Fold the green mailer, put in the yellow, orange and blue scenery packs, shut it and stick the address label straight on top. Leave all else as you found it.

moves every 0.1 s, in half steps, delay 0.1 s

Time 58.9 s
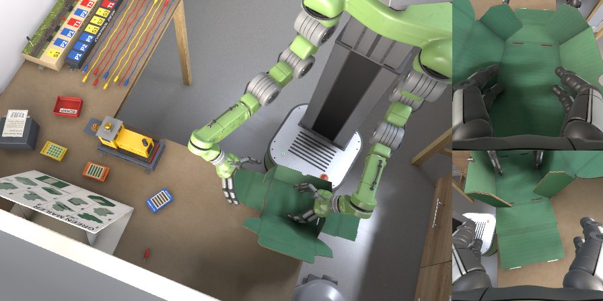C567 R525854365566567465453500411126t518410636i518595634m482594635r482406634e539811440 L571856348428566520526500596091t518553647i518446646m482447647r482553647e651826403

Rt500492493r500497498
hold
hold
R532512499498502501500 Lt500495500i500506500m500504500r500496500
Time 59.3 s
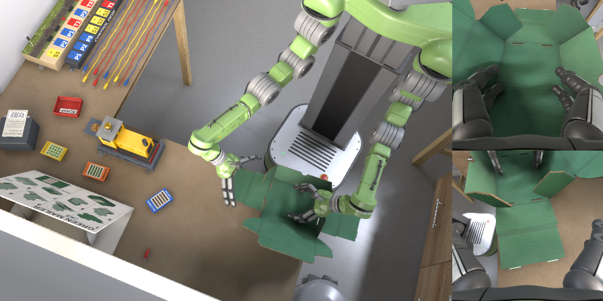C567 R525854365566567465453500411126t518399627i518602629m482603628r482398629e539811440 L571856348428566520526500596091t518553647i518446646m482447647r482553647e651826403

R561524497496502501500 Lr500495500
R575528496496502501500 Li500505500m500505500
R566518493496502501500 Lt500498500m500506500r500494500
R555512487
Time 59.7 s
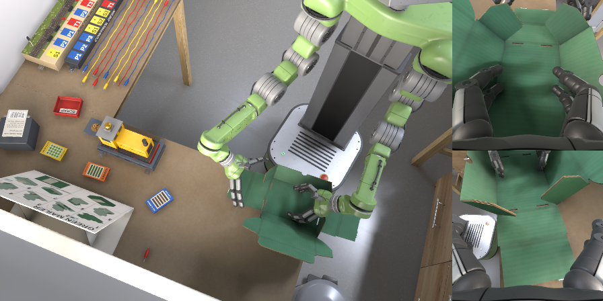C567 R534858365564567463452498412126t518399627i518602628m482603629r482398628e547816444 L571857348428566520526500596081t518549647i518451646m482446646r482553646e651826403

R540504481 Lt500499500i500501500r500494501
R521502471501496497500 Lt500501500i500505500m500506501
R504502464506492498500 Lt500496500i500511500m500513501r500487501
R495502457506490498500 Lt500491500i500516499m500520500r500480500
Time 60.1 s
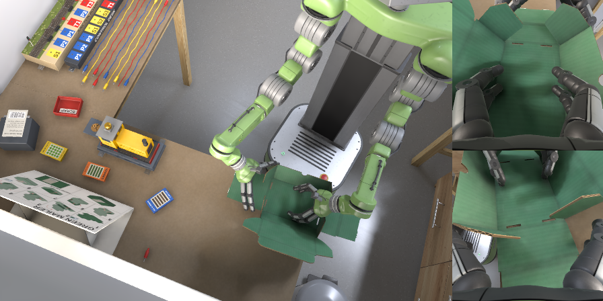C567 R543859361565567463453497412126t518399627i518602628m482603629r482398628e551819444 L571857348428566520527500596078t518548647i518453646m482446646r482553646e651826403

R496500459506488498500 Lt500489500i500516499m500523500r500477500
R508500474504482499500 Lt500491499i500510499m500522499r500477499
R516498492502478499500 Lt500507500i500486501m500498501r500499501
R521500512497486499500t501502501e503508497 Lm500492501r500503501e501504502
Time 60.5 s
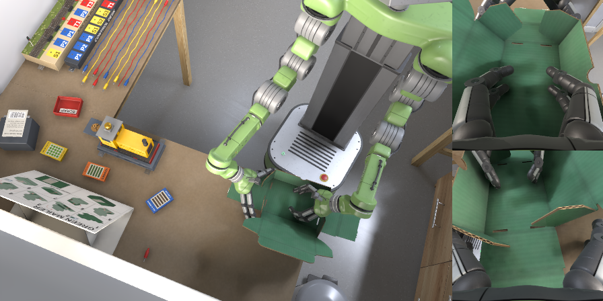C567 R543859354569567473462502408126t518398627i518602628m482603629r482398628e545812433 L571856348428567520527500596050t518537646i518471645m482460646r482544646e651826403

R519500523494494496500e511522519 Lm500490501r500505501
R511502519e509520520 Lt500503500m500488501r500505501
Ri500499501 Lm500486501r500506501
R503502501t500499500 Lm500486500r500507501
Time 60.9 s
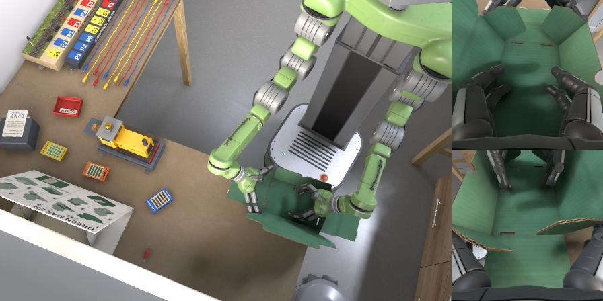C567 R546859357572565475468500405126t519400627i518603628m482603629r482398628e546814434 L572856348428567520527500596076t518546647i518454647m482460646r482543646e651826403

Li500499500m500486500r500508501
Rm500496502r500503502 Lm500487500r500509501
R502500499500500500500t500501500m500490506r500510506 Lm500489500r500509501
R501500502m500488507r500513508 Lr500510501
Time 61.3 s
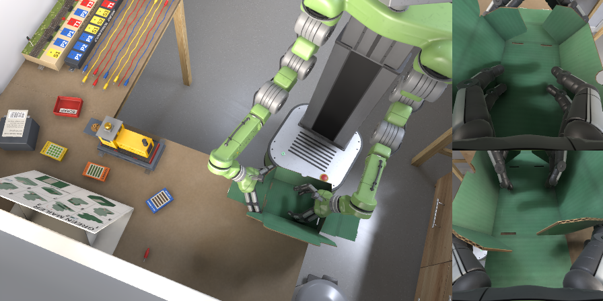C567 R546860357572565476468500405126t519398627i518604627m482601629r482398629e546814434 L571856347428567520527500596077t518547647i518453647m482453647r482544646e651826403

Rt500501501i500497502m500501500r500499500
R501500502499500498500t500504503i500492506m500499501r500501501 Lm500495499r500511500
R498498501498500494500t500507505i500488509m500493505r500506504 Lm500496499
R498496501496500489500t500509506i500487510m500487508r500512508 Lm500497499r500512500
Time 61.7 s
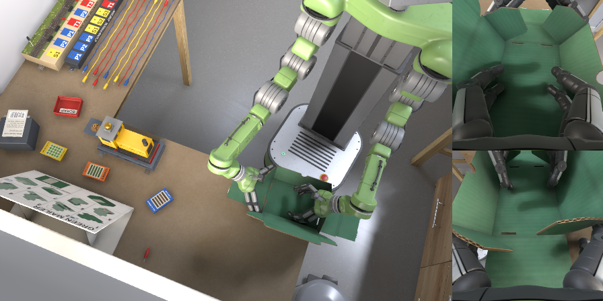C567 R546859357573564475468500405126t519400628i518601629m482596633r482404633e546815435 L571856347428567520527500596077t518547647i518453647m482448647r482544647e651826403

R498494501495500487500i500490508r500510506 Lm500499500r500513500
R501494502496500484500t500511507i500486507m500486505r500514505 L504516505m500500501
R503494501496500484500t500510506i500487505m500488504r500512504 L512496504m500501500r500513500
R501494502495500485500t500508505i500489504m500489503r500509503 L522470503m500502500r500514500
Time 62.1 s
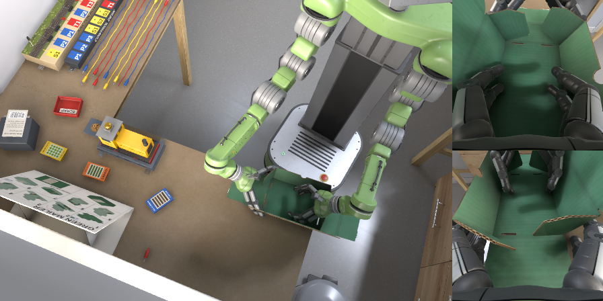C567 R546858357578556473468500405126t519409634i518591637m482582641r482418641e544814434 L571856347428567520527500596077t518547647i518453647m482448646r482545646e651826402

R501494502495500485500t500512508i500488506m500488506r500512506 L531434497m500503500r500504500
R501492502495500487500t500508506i500495503m500492504r500508504e490494495 L540410494m500504500r500494500e507476489
R501494502497500491500t500504503i500497502m500496503r500504503 L554412491501502502500r500491500
Rt500504503i500497503m500498502r500502502 L567422486501502504500r500492500
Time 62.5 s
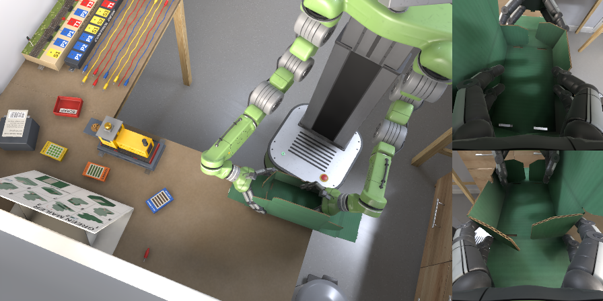C567 R546857357584547472468500405126t519418641i518580642m482572646r482428646e542813434 L577846347429567520527500596077t518547647i518453647m482450646r482554647e653822403

R499500503499500496500m500499502r500501502 L586450480503504508500r500496500
R498502505497502492500m500500501r500500501 L603478474502508512500
R496502506497502491500m500501500r500499500 L610498469497512514500
R493502505497502491500t500502501i500498501r500498499 L607502466486514516500
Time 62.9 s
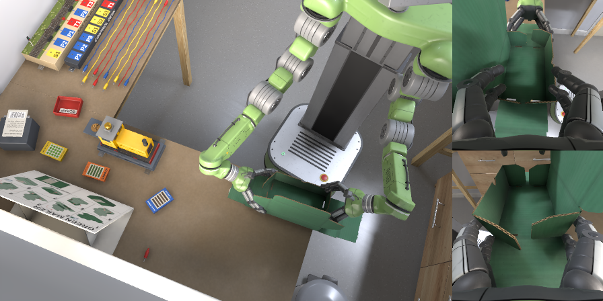C567 R545857357585544471468500405126t519420643i518580643m482572647r482428647e541813433 L591835343426564522528500596078t518547647i518453647m482452646r482548647e657817401

R493502505497502491500m500502499r500498499 L593506464469516515500
R493502505496502489500t500501501r500497499 L578506463455518516500
R494502506496502489500 L568508465448520515500
R494502506497502491500m500502499r500498499 L564510466448520515500
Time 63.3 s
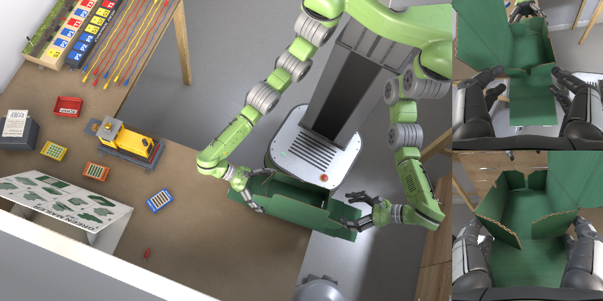C567 R544857358588536468466500406126t519420643i518580643m482573647r482426646e539813433 L613835335421558519538522590078t518547647i518453647m482452646r482547647e663817398

R494502506498502490500 L561512468448520515500
R493502505498502490500i500499500 L557516469450522514500
R495502504 L547526477451524511500
L534534483450528509500
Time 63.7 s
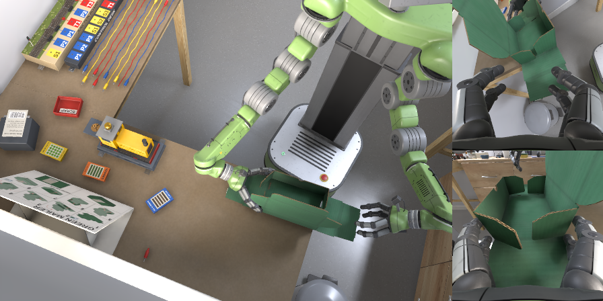C567 R543857358590529467465500406126t519420643i518580643m482574646r482424646e536813433 L626838328417555510546556569078t518547647i518453647m482452646r482547647e668821396

L526540491452530509500
L523542492453532506500
L523544492453532506500
L521544493451532507500
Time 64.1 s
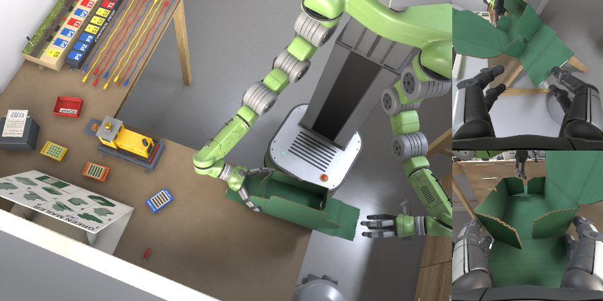C567 R543857358590528466465499406126t519420643i518581643m482574646r482424646e536813433 L632846324415552510552578535078t518547647i518453647m482452646r482547647e670826393

L521544493451532507500
L521546493453532506500
L519556493456530507500
L516572496461526510500
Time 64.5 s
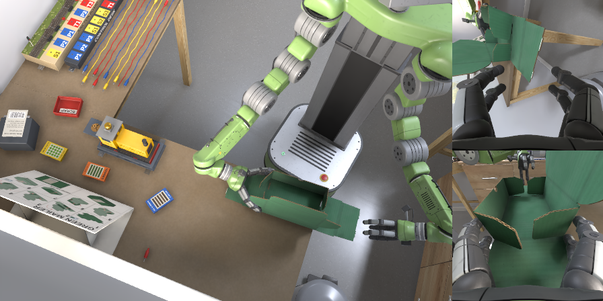C567 R543857358590528466465499406126t519420643i518581643m482574646r482424646e536813433 L636855322415551512551586495078t518547647i518453647m482452646r482547647e672830390

L508592499476516511500
L499598503492506507500
L495566504499502504500
L497524503
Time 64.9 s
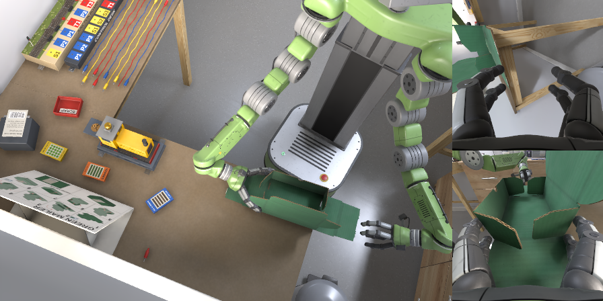C567 R543857358590528466465499406126t519420643i518581643m482574646r482424646e536813433 L638873322413547515542587474078t518547647i518453647m482452646r482547647e674836387

hold
L499498503499498498500
hold
hold
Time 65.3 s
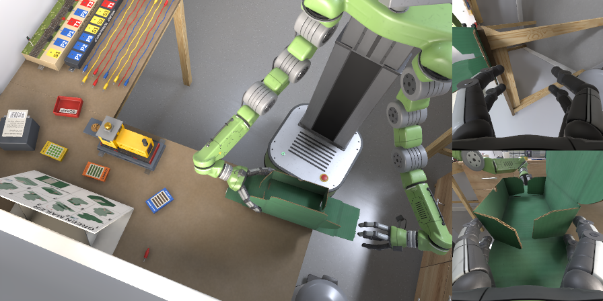C567 R543857358590528466465499406126t519420643i518581642m482574646r482424646e536813433 L638876322413547515542587474078t518547647i518453647m482452646r482547647e674837387

L501498502
hold
hold
L501496504
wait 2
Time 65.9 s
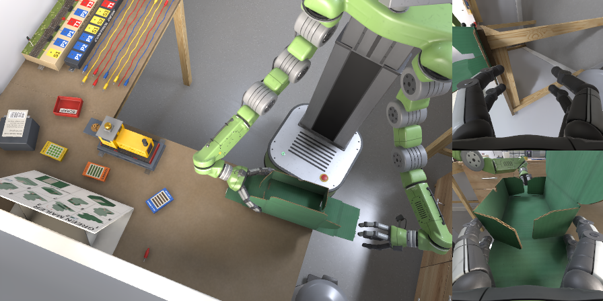C567 R543857358590528466465499406126t519420643i518581642m482574646r482424646e536813433 L638876322413547514542587474078t518547647i518453647m482452646r482547647e673837387

hold
Rt500501500i500499501e496490495 L485502518501496504500e493498517
Rt500501500i500501500m500501500 L473504531503494508500e486508539
Rt500499500 L465492532501496508500
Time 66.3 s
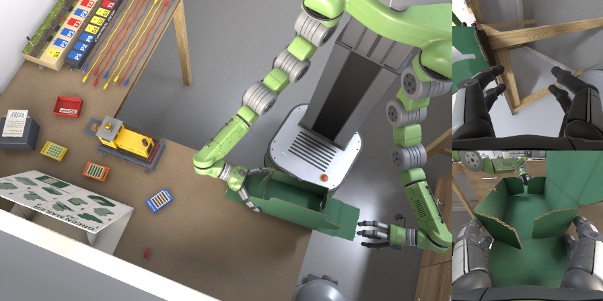C567 R543857358590528466465500406126t519419643i518582642m482574646r482424646e536812432 L636876324412545513541588475078t518547647i518453647m482452646r482547647e673837388

Rt500499500i500499500 L463476522500498506500
Rt500501500 L471456513
Rt500502501 L477448508
Ri500497501m500499500 L479444507501502497500
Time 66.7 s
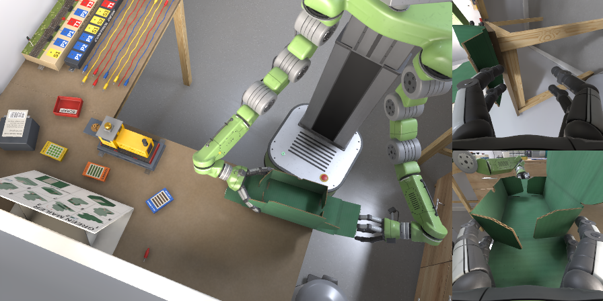C567 R542857358590528466465499406126t518417642i518584641m482575646r482424646e535812432 L630872327410542512539589476078t518547647i518453647m482453646r482547647e670838395

Rt500507503i500493503m500495502r500505502 L477444506502502493500
Rt500512505i500486506m500488504r500512504 L473446508503502490500
Rt500516506i500479508m500479506r500519506 L470446506503504490500
Ri500479508m500478506r500520505 L466448506503504490500m500500501
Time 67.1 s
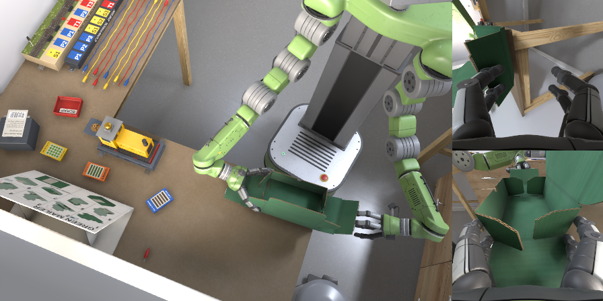C567 R542857358590528466464499407126t519424645i518580643m482573647r482427647e535812433 L625859329412546513542588477078t518547647i518453647m482453646r482547647e668836396

Rt500504501i500488505m500489503r500512503 L463450505503502490500
Rt500498499i500495502m500498500r500505501 L461454503502500489500
R505502502502498499500 L459456504500498487500
Rt500497499i500497501m500501500r500503501 L455460505499494485500
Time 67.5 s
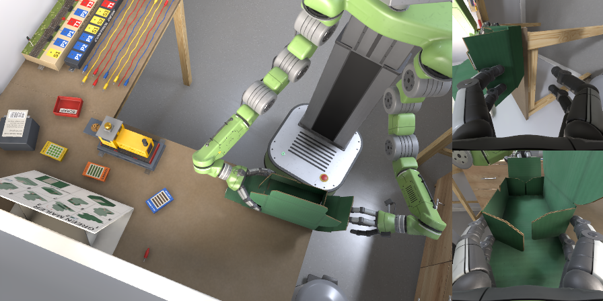C567 R542857358590528465464499407126t519427646i518577644m482567649r482429647e535812433 L619851329416551515548585478077t518547647i518454647m482453647r482547647e666832396

Ri500499501m500503500r500501501 L451464507497490486500
Rt500499499i500499500m500503499r500500501 L448470508493490488500i500498500m500500499
Rt500499500i500499500m500504499r500499500 L446478509492488490500
Ri500498500m500505498 L443486508491486493500
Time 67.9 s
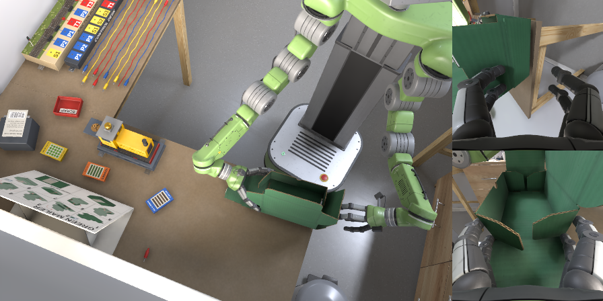C567 R542857359590528466464499407126t519423644i518581642m482569648r482428647e535812433 L608843331421561508558578479076t518547647i518455647m482453647r482547647e662831397

Ri500498501m500505498r500499499 L441494508489486493500i500496500
Rm500505498r500498499 L441502508485486495500
Rt500501500 L442514510485484495500i500494500
Rr500498499 L447532513485486495500
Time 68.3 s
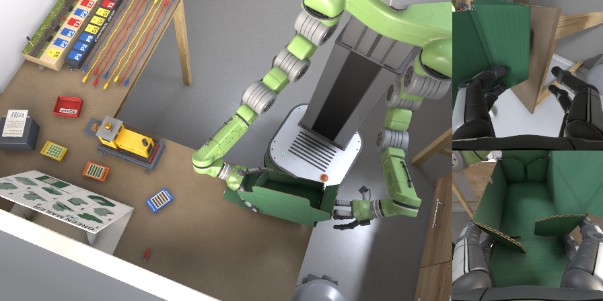C567 R542857359590528465464500407126t519421644i518586639m482573647r482427647e535812433 L598842331423564497563575479073t518547647i518458646m482453646r482547647e659834402

L452542515488488496500i500487502
Rt500502501i500487508m500494503r500501501 L465534510i500485502m500496500
Rt500507503i500478512m500485506r500509503 L477520506495496498500i500481503m500494500
L484512504i500477503m500493500
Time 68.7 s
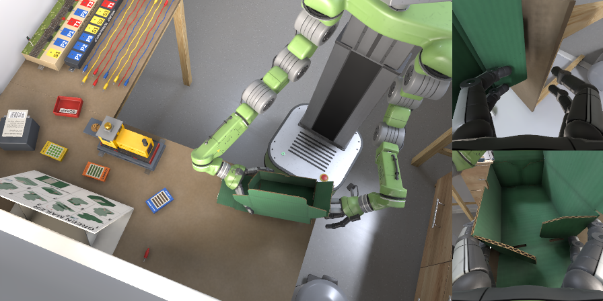C567 R540857359588528463461501408126t519422644i518597633m482582643r482426647e535812434 L591847333424564487565573478064t518547647i518467643m482458646r482547647e658838408

L485510505499498496500i500474503m500491500
Li500471503m500490500
Ri500483510m500489505 L484508504i500469502m500489500
R521500499t500501500i500495504m500496502r500499500 L485512501499500498500i500466502m500489500
R519500495t500499500i500501500m500501500 L487516498500500500500i500465501m500489500
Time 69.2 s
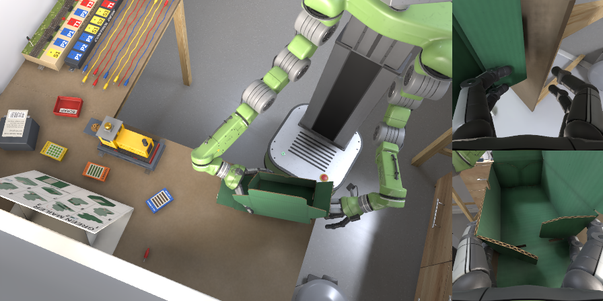C567 R540857359588528462460501408126t519427646i518595634m482581643r482434649e535813434 L591847333424563487565573478065t518547647i518466644m482457647r482547647e658838409

R516500492t500497499i500500501m500500499r500498500e496498476 L487520494501502502500i500465500m500490499e497502499
R514498493t500496499i500496504m500496502r500497500 L492522490501502504500i500468498m500496499
R512496493t500497498i500493506m500494503r500497499 L495522487502502506500i500470497m500504500
R512496493t500492494i500491508m500497501r500492496 L496524484502504506500i500475496m500506500
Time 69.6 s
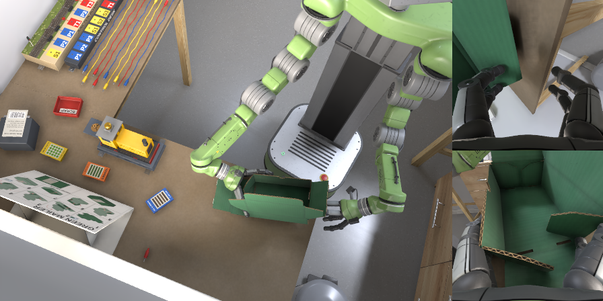C567 R539857357588528462460502408126t519424645i518608624m482592637r482431649e534813433 L591850331422561490562575476079t518547647i518452647m482446646r482547647e658838408

R513496495497488503500t500485489i500490508m500500497r500482489 L496526482502504506500i500480496m500506500
R514498497t500484488i500489508r500481488 L496528484503504508500i500487497
R514498497498488505500t500487490i500489508r500485490 L500526487503502508500i500493499
R514498497500488506500i500490508r500492495 L501524491502500506500i500498501
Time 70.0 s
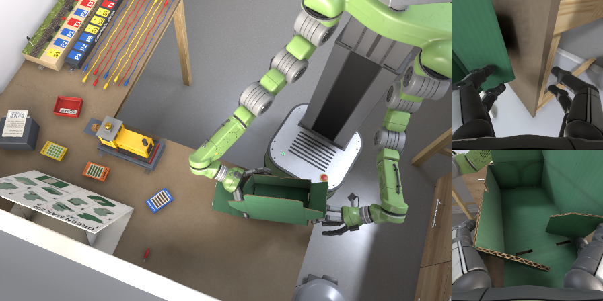C567 R538857356589528463461501408126t519412637i518607625m482591635r482420642e533812431 L591853328418556494556579475093t518547647i518437645m482452646r482547647e659839404

R512498498500488506500t500504503i500493506m500498502r500508505 L502520495501498504500i500502502
R512498498t500510507i500495504m500497503r500512507e498498484 L501518497501498504500i500505502e500500500
R509498497498490505500t500509507i500495504 L502516499503498503500i500506501
R508498497500492506500t500504503m500495503 L502512499i500506501
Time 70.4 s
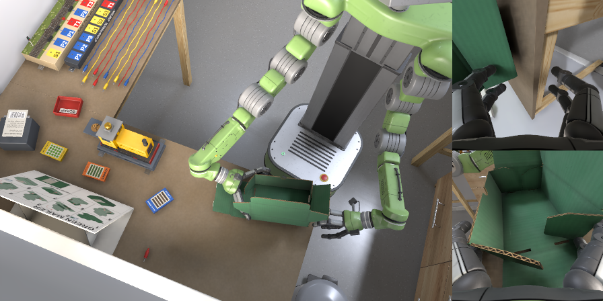C567 R538857355589530466464501407126t519409634i518603628m482589636r482417640e532811429 L592858326414551497550583475090t518547647i518441646m482453646r482547647e659839403

R508496499499492504500m500495503 L500506500500496500500i500505501
Rt500499500 L500504500i500504500
Ri500493506 Li500502500
R508496504
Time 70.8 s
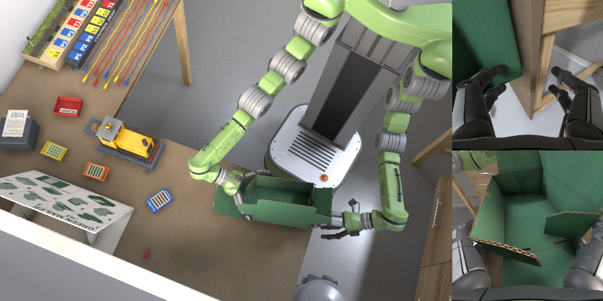C567 R538857354589533468466501406126t519412637i518602629m482589637r482421643e532810427 L593859326413549497549584476078t518547647i518452647m482453646r482547647e660840404

hold
hold
Rt500499499i500496503m500497501r500499499 Li500495500
R510494505t500498498i500497502m500499500r500497498 Li500494500
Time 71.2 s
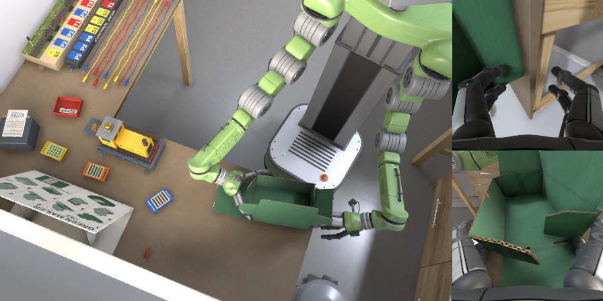C567 R538857354589533469467501406126t519411637i518601630m482588637r482421643e532810427 L593859326413550497549584476075t518547647i518456647m482453646r482547647e660840404

R511494507t500497498i500498501m500501500r500496498 Li500493500
R512494509m500500501
R512492509t500502502i500493506m500494504r500503502 Li500492500
R513492506t500503502
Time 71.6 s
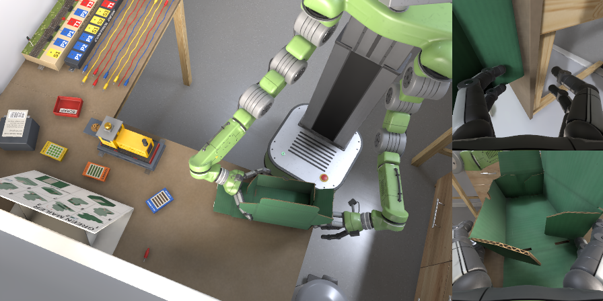C567 R539857354589533469467501406126t519409635i518602629m482590636r482419641e533810428 L593859326413550497549584477075t518547647i518456646m482453646r482547647e660840404

R513494506 L498500501500502500500i500491500
R511496507497496499500t500501500
R509500507t500498499i500495504m500495503r500498499 L497502499499504498500i500490501
R509500507499496498500t500497498i500496503m500497502r500496498 L499500498499508498500i500490501
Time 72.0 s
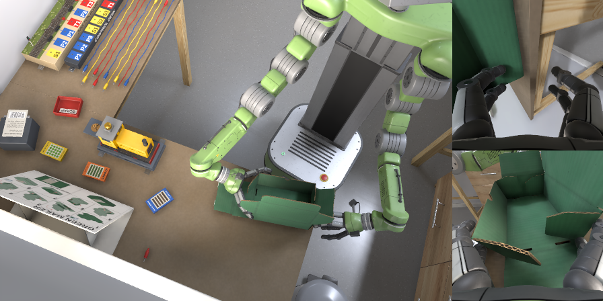C567 R539856355589533468466500406126t519411636i518602629m482591636r482422643e534812430 L593859326413549498548584476075t518547647i518456646m482453646r482547647e660840403

R509500507499498496500i500497502m500498501r500495497 L499500496499510498500i500490501
R510500509i500497502m500499501r500496498 L499500496502510499500
R508500510497498497500t500501501i500496504m500497502r500499500 L499500498502510499500
R507498512t500504502i500493506m500493504r500505502 L499500498500512500500
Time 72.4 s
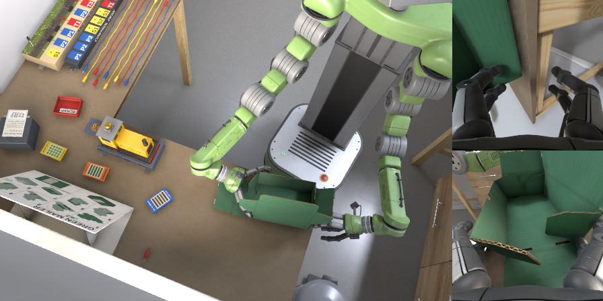C567 R540856356589531467465501406126t519408634i518603628m482591635r482418641e534813431 L593859325413550503547584473080t518547647i518451647m482453646r482547647e659838399

R506500511499498496500r500505502 L499500498499512498500i500496499
R505500509499498496500t500504502i500491507m500491505r500505503 L499500496499510498500
R507500508r500503502 L497500499500508500500i500497499
R507498508 L498500501500506500500i500498500
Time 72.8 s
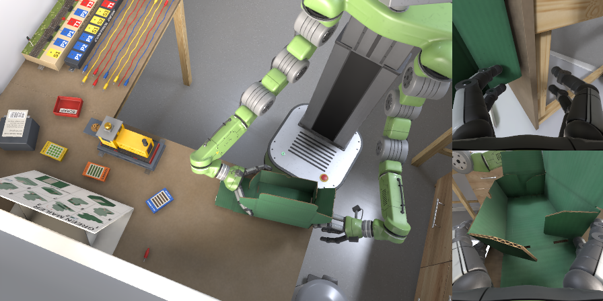C567 R540857358589529466464501407126t519412636i518600631m482588637r482422643e534814433 L593859325414550511545584469081t518547647i518450647m482453646r482547647e658836394

R506498506497498499500i500494504 L500500500499504498500
R506496504t500499500i500496502m500497501r500499499 Li500498501
Rt500498499i500498501m500499500r500497498 Li500499501
Rt500498499i500499500m500501500r500495498 L499500503500500500500
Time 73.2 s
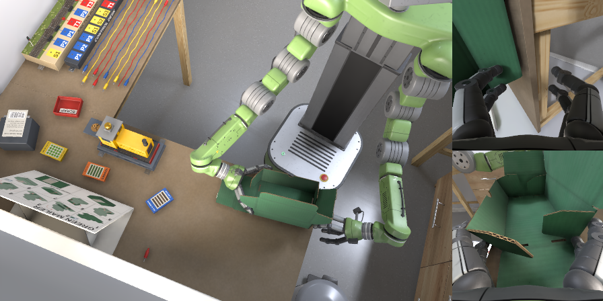C567 R540857359589528465463500407126t519413637i518598632m482585638r482423644e535815434 L593859324414550514544584467080t518547647i518451646m482453646r482547647e658835392

Rt500498499i500501500m500502500r500495498 Li500499500
Rt500498499m500502499r500496498
Ri500500501
Rt500499499i500499501r500498499
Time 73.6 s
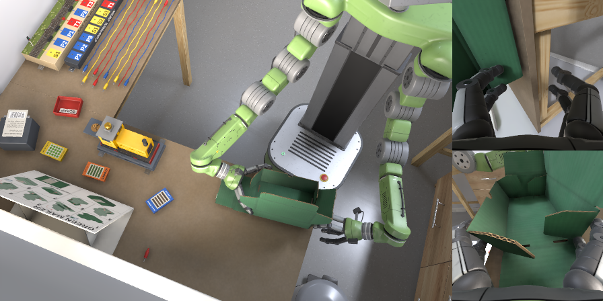C567 R540857359590528465464500407126t519410636i518600630m482588637r482419642e535814433 L593859324414550514543584467079t518547647i518452647m482454646r482547647e658835392

Ri500498501 Lm500498501
Rt500501501i500496503m500498502r500502501 Li500499500
Rt500504502i500492505m500493504r500507503 L506506504
Ri500492506 L517516505502500499500m500497501
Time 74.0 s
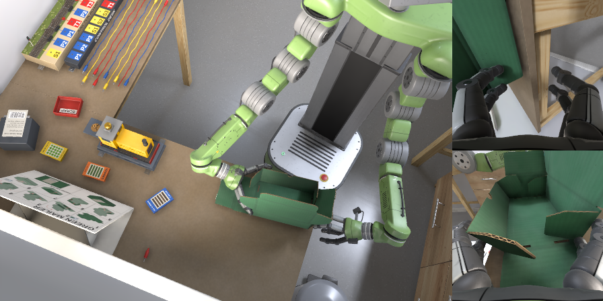C567 R540857359590528465464500407126t519409635i518602629m482589636r482416640e535814433 L593859324414550514543584467079t518547647i518452647m482454646r482547647e658836392

Rt500503502m500493504r500505503 L527524509506494498500i500500499m500496500
Rt500501501i500498502m500498502r500501501 L532526518510488498500i500501500
Rt500502502i500496502m500498502r500501501 L537524525515482499500
R503496501500498500500m500500501r500500501 L539520526517482500500
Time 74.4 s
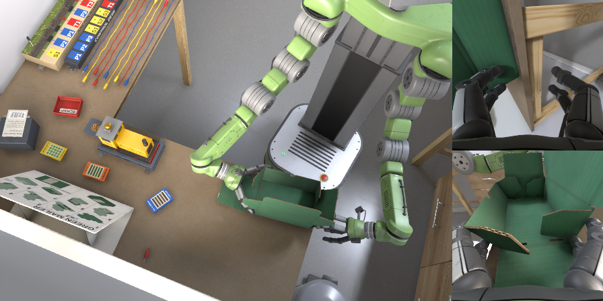C567 R540857359590528466464500407126t519413637i518596633m482583640r482423644e535814433 L596863325414550512545584471079t518547647i518452646m482453647r482547647e660837395

R502496499t500501501i500497501r500499500 L546518522514492503500
R501498496i500499500m500501499r500498499 L552514513510508509500
R500498494t500496497m500506495r500488492 L554504504503516509500m500501500
R499498492m500507495 L552492498498514507500
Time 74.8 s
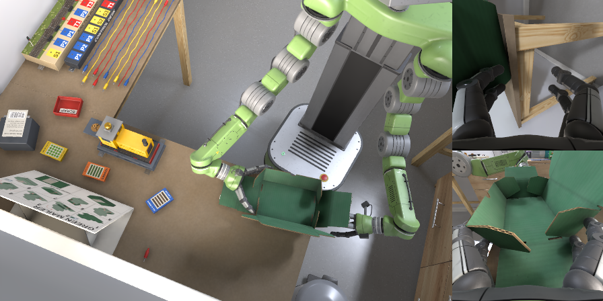C567 R540856358590527466465500406126t519414638i518593634m482583641r482422644e534813432 L606867330412546512544588483078t518547647i518453647m482451647r482547647e663839400

R501498496 L548480498494506506500
R500496500r500496497 L544474499493502505500m500501500
Rt500499500i500501500 L532478501
L515488501497500499500
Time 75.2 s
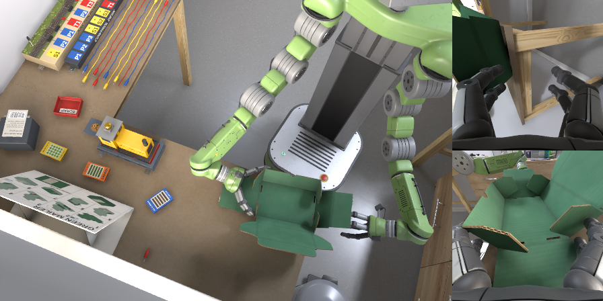C567 R540856357590528467465500406126t519410635i518593634m482589636r482411637e533812431 L615865329411542516539590479078t518547647i518453647m482452647r482547647e666837397

Ri500499500
Rt500501500i500499500
hold
hold
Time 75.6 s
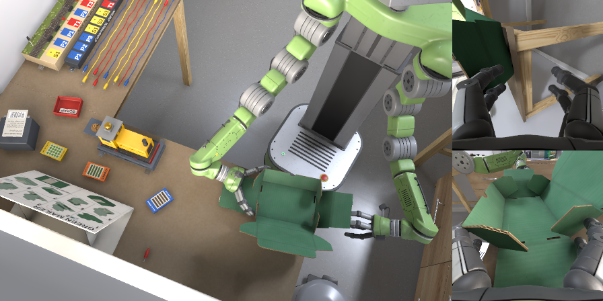C567 R540856357590528466465500406126t519409635i518593634m482590636r482410636e533812431 L618863329411543515539589477078t518547647i518453647m482452647r482547647e666836397

hold
R502496506t500502501i500498501m500498501r500503501
Rt500502502i500496503m500496502r500504502
Rt500502502r500504502
hold
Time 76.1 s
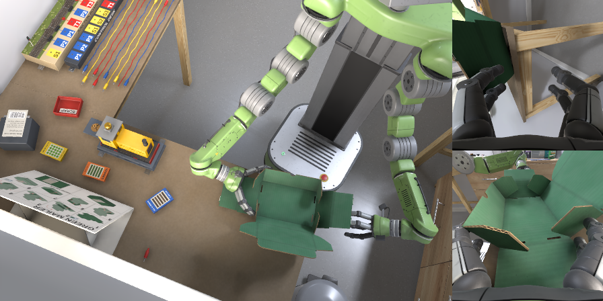C567 R540856357590528466465500406126t519411636i518593634m482589637r482412637e534813431 L618863329411543515539589478078t518547647i518453647m482452647r482547647e666836397

Ri500499500m500500501r500499500
Rt500499499i500501499m500501499 L508496505500496500500
Rt500496497i500504498m500505498r500494498 L540490517495488493500
Rt500491493i500509495m500512494r500489494 L565478528492480484500
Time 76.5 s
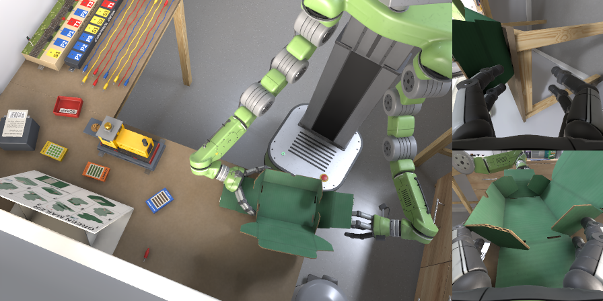C567 R540856357590528466465500406126t519412637i518590636m482587638r482413638e534813431 L618863329411543514540589478078t518547647i518453647m482452647r482547647e666837397

Rt500489491i500510493m500514491r500487491 L560450525494482472500
Ri500507495m500510493r500490493 L536420517501490461500
R497498503i500504497 L508396504505498454500
R492500503e496504499 L485388499506502451500
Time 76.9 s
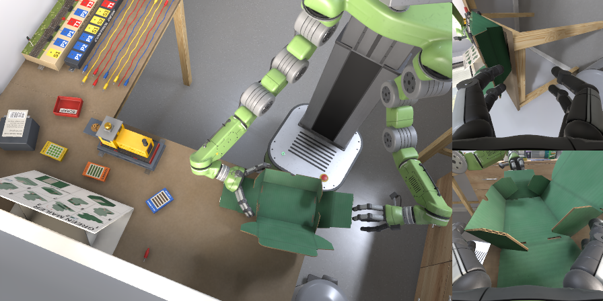C567 R540856357590528466465500406126t519400628i518599631m482600630r482401631e534813431 L629854333419559503557580481078t518547647i518453647m482452647r482547647e667834405

R491500503 L459394504503502450500
R491498503501500502500 L437408514496500453500
R493500505502502510500 L414434527485498459500
R496500506504502516500 L398456535479496465500
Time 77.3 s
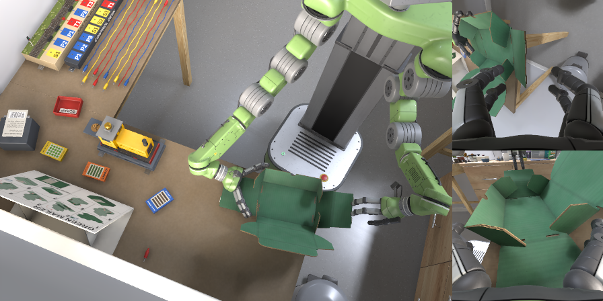C567 R538856357590528467465500406126t519399627i518601629m482603628r482398628e532813431 L623834334444583504581556482078t518547647i518453647m482452647r482547647e662817401

R498500505505502519500 L390468537476494468500
R497498503507500521500 L389476536478494468500
R496502501507500521500 L390494531485496469500
R494502502505502519500 L389512527491498469500
